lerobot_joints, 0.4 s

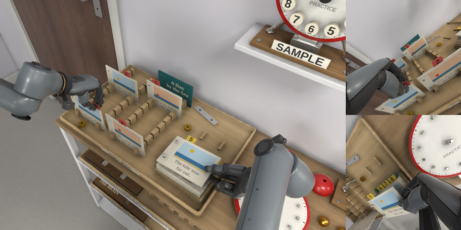R joints 40 44 -30 71 95 -89 90, 595 -185 92, -28 93 -23, 12 -20 -97, 0, tips 16 39 123, 24 52 125, 6 52 124, -14 43 56. L joints 37 77 -66 133 18 -67 89, 518 205 127, 11 2 -99, -99 -11 -11, 1, tips 17 -37 123, 24 -55 125, 6 -55 125, -13 -41 66. Torso joints 638. Base. Camera 252 -339 727, 50 43 -75, 67 -74 2
{"right_j1.pos": 39.6, "right_j2.pos": 43.5, "right_j3.pos": -30.4, "right_j4.pos": 70.9, "right_j5.pos": 94.9, "right_j6.pos": -89.1, "right_j7.pos": 89.7, "right_grip.pos": 0, "right_thumb_x.pos": 16.3, "right_thumb_y.pos": 39.2, "right_thumb_z.pos": 122.7, "right_index_x.pos": 23.9, "right_index_y.pos": 52.4, "right_index_z.pos": 125.1, "right_middle_x.pos": 5.6, "right_middle_y.pos": 52.3, "right_middle_z.pos": 123.5, "right_ring_x.pos": -13.6, "right_ring_y.pos": 43.2, "right_ring_z.pos": 56.2, "left_j1.pos": 37.1, "left_j2.pos": 77.5, "left_j3.pos": -65.5, "left_j4.pos": 133.0, "left_j5.pos": 18.2, "left_j6.pos": -66.7, "left_j7.pos": 88.9, "left_grip.pos": 1, "left_thumb_x.pos": 16.9, "left_thumb_y.pos": -37.2, "left_thumb_z.pos": 123.4, "left_index_x.pos": 24.2, "left_index_y.pos": -54.7, "left_index_z.pos": 125.0, "left_middle_x.pos": 5.6, "left_middle_y.pos": -55.1, "left_middle_z.pos": 124.5, "left_ring_x.pos": -13.1, "left_ring_y.pos": -40.5, "left_ring_z.pos": 66.4, "t1.pos": 637.7, "forward.pos": 0.0, "left.pos": 0.0, "turn_left.pos": 0.0}

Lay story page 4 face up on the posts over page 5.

{"right_j1.pos": 39.4, "right_j2.pos": 44.0, "right_j3.pos": -30.7, "right_j4.pos": 72.4, "right_j5.pos": 94.3, "right_j6.pos": -88.9, "right_j7.pos": 90.8, "right_grip.pos": 0, "right_thumb_x.pos": 17.3, "right_thumb_y.pos": 47.2, "right_thumb_z.pos": 119.7, "right_index_x.pos": 23.9, "right_index_y.pos": 47.4, "right_index_z.pos": 123.1, "right_middle_x.pos": 5.6, "right_middle_y.pos": 49.3, "right_middle_z.pos": 121.5, "right_ring_x.pos": -13.5, "right_ring_y.pos": 43.3, "right_ring_z.pos": 56.1, "left_j1.pos": 37.9, "left_j2.pos": 78.4, "left_j3.pos": -64.5, "left_j4.pos": 134.2, "left_j5.pos": 20.1, "left_j6.pos": -67.4, "left_j7.pos": 88.3, "left_grip.pos": 0, "left_thumb_x.pos": 19.6, "left_thumb_y.pos": -60.7, "left_thumb_z.pos": 112.8, "left_index_x.pos": 23.0, "left_index_y.pos": -42.3, "left_index_z.pos": 119.2, "left_middle_x.pos": 5.6, "left_middle_y.pos": -44.8, "left_middle_z.pos": 118.7, "left_ring_x.pos": -13.1, "left_ring_y.pos": -40.5, "left_ring_z.pos": 63.4, "t1.pos": 637.7, "forward.pos": 0.0, "left.pos": 0.0, "turn_left.pos": 0.0}
